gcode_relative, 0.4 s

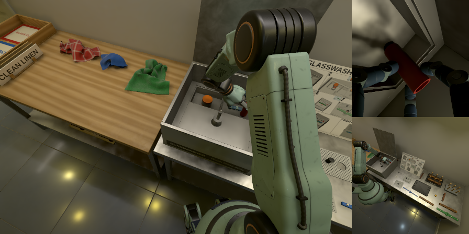R 447 -187 98, -18 -71 -68, -14 -67 73, 36, tips 0 -28 147, 21 14 148, -21 12 148. Base. Head -8 58. Camera 41 200 736, 52 -7 -85, -14 -99 0

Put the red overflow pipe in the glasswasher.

G91 G1 X0.0 Y0.0 Z-5.1 A0.0 B0.0 C0.0 S20.0
